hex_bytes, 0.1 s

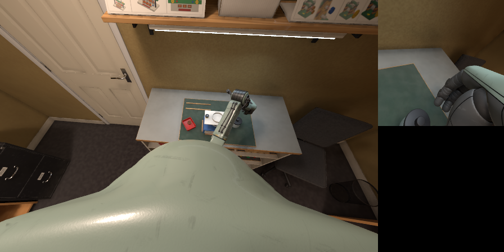R 361 723 496, -1 100 0, 93 1 38, 36, tips 19 28 148, 31 83 150, 8 84 149, -13 49 80. Camera 915, 0 88 47, 100 0 0

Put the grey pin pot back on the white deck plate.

7F982988A801808742AF1800800800800800800800800800800800800
